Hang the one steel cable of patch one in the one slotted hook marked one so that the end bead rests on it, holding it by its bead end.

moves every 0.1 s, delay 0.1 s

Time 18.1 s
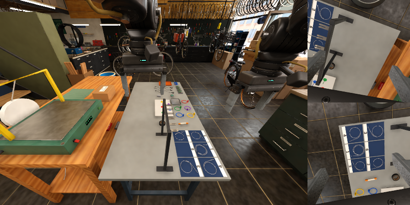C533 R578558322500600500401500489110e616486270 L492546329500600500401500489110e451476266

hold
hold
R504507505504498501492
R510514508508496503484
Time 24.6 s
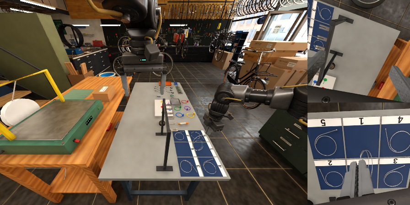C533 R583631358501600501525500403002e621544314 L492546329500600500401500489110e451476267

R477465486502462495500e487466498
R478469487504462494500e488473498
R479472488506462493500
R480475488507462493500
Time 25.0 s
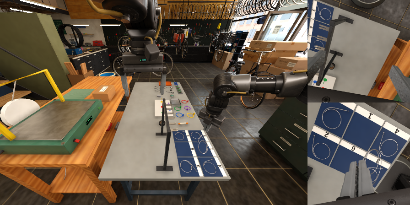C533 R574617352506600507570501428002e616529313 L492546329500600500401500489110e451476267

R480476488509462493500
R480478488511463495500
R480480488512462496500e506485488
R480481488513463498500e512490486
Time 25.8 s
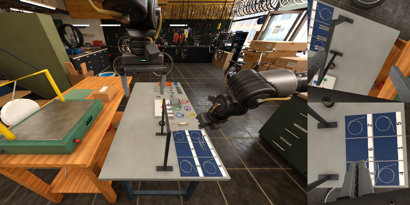C533 R559601343490590542597500524002e621520304 L492546329500600500401500489110e451476267

R481486488514464508500
R480487488513464510500
R479487488513464512500
R479488488512464515500
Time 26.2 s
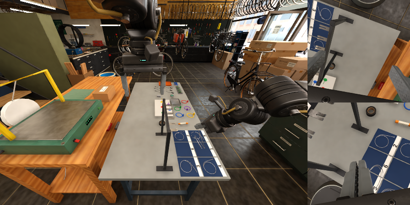C533 R551595338458579546574500567002e636531294 L492546329500600500401500489110e451476267

R479488489511464517500
R478489490510464519500
R477490491508466521500
R479492493505470521500
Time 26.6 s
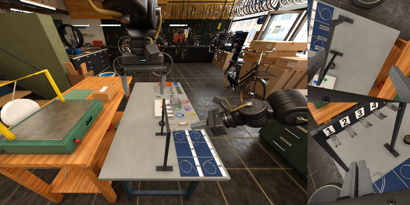C533 R542591334425560528534500594002e647547282 L492546329500600500401500489110e451476267

R480495495503475519500
R483497497502482516500
R486499498501488512500
R492500499500494508500e497503507
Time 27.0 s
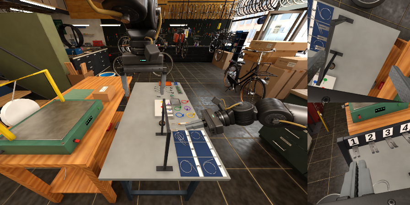C533 R535589331408539504504500600002e647554284 L492546329500600500401500489110e451476267

hold
hold
hold
hold
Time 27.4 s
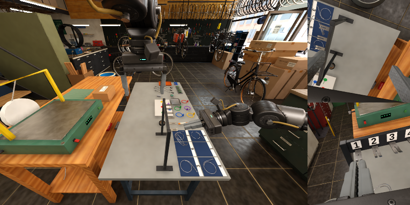C533 R533588331406534500501500600002e646554286 L492545329500600500401500489110e451476267

R500500500
hold
hold
hold
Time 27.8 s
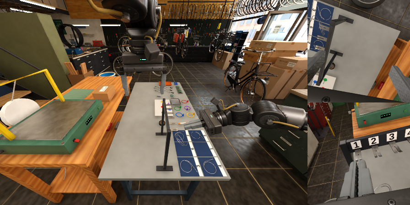C533 R534588331406534501501500600002e646554286 L492545329500600500401500489110e451476267

hold
hold
hold
hold
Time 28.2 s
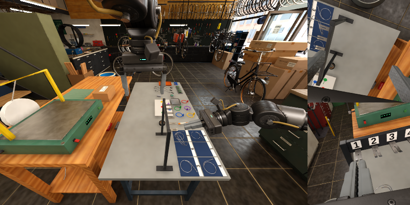C533 R534588331406534501501500600002e646554286 L492545329500600500401500489110e451476267

R494499499
R489499499
R485500499
R485501500
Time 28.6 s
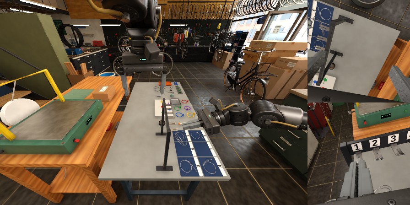C533 R531588331406534501501500600002e645554288 L492545329500600500401500489110e451476267

R486502500
R489501499
R491502499
R492502500
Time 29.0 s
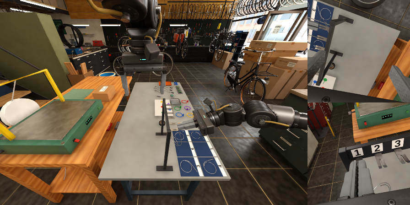C533 R526589331406534500501500600002e643554292 L492545329500600500401500489110e451476267

R492502500
R493502500
R494503500
R495503500
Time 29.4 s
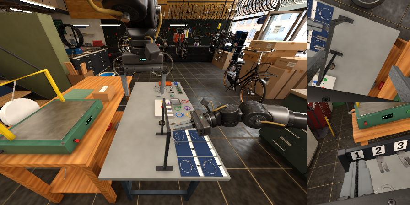C533 R523590331406534500501500600002e641554294 L492545329500600500401500489110e451476267

hold
hold
hold
hold
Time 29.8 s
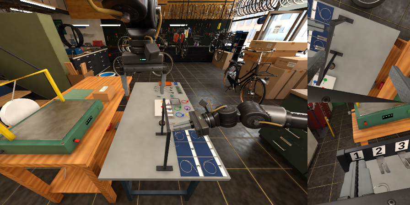C533 R522590331406534501501500600002e640554295 L492545329500600500401500489110e451476267

hold
hold
hold
hold
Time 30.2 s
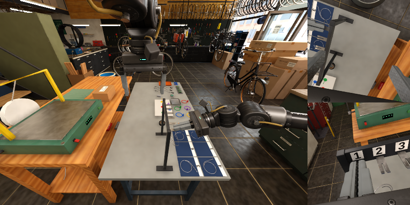C533 R522590331406534501501500600002e640554295 L492545329500600500401500489110e451476267

hold
hold
hold
hold
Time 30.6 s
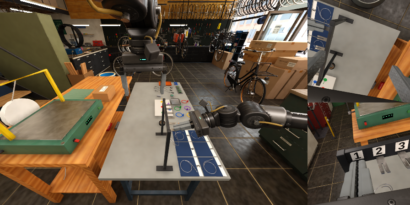C533 R522590331406534501501500600002e640554295 L492545329500600500401500489110e451476267

hold
hold
hold
hold
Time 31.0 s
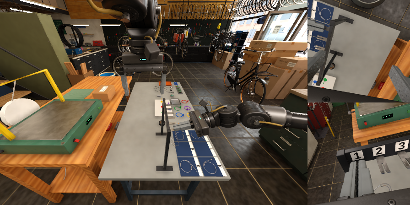C533 R522590331406534501501500600002e640554295 L492545329500600500401500489110e451476267

R500500500500500500512
hold
hold
hold
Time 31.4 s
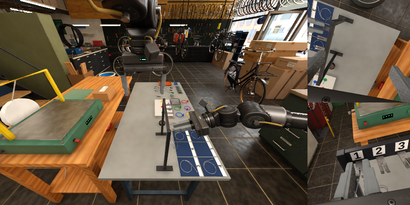C533 R522590331406534501501500600014e640554295 L492545329500600500401500489110e451476267

R501499500
R505497499
R513493499
R524489499
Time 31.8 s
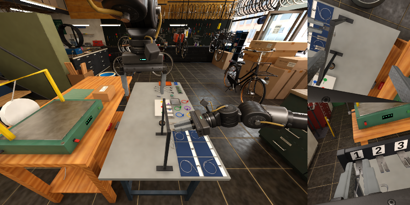C533 R523590331406534501501500600014e641554295 L492545329500600500401500489110e451476267

R534486500
R542486500
R543487500e517497467
R538490500
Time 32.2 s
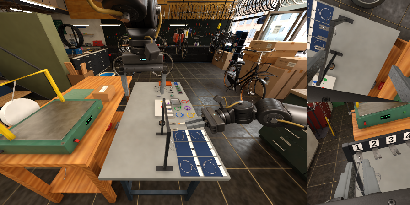C533 R537585331406534501501500600014e647554285 L492545329500600500401500489110e451476267

R526494499
R513498500
hold
hold
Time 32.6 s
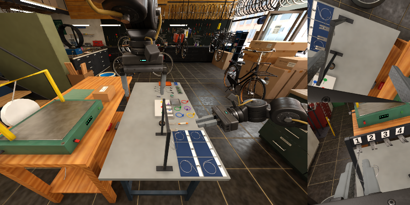C533 R547583331406534501501500600014e651554276 L492546329500600500401500489110e451476267

hold
hold
hold
hold
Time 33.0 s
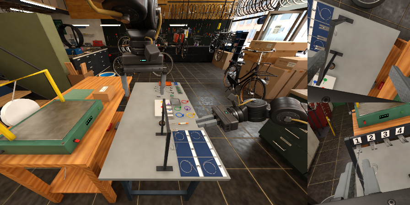C533 R547583331406534501501500600014e651554276 L492546329500600500401500489110e451476267

hold
hold
hold
hold
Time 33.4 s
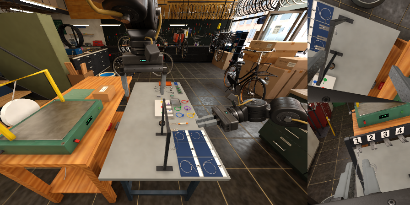C533 R547583331406534501501500600014e651554276 L492546329500600500401500489110e451476267

hold
hold
hold
hold
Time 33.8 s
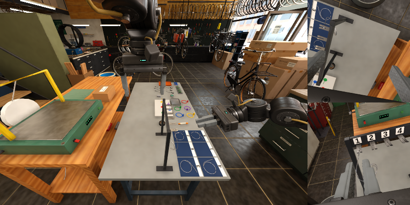C533 R547583331406534501501500600014e651554276 L492546329500600500401500489110e451476267

hold
hold
hold
hold
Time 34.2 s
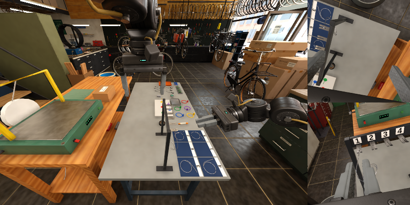C533 R547583331406534501501500600014e651554276 L492546329500600500401500489110e451476267

done
